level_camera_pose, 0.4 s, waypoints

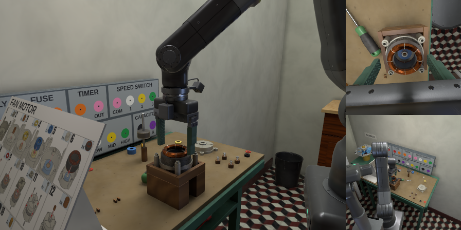R 5 227 592, 0 100 0, 75 0 -66, 92. Base. Camera 381, 0 24 97, 100 1 0
R501557398500600500575500434092 B500500500

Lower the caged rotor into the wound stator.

R494547412500600500575500434052
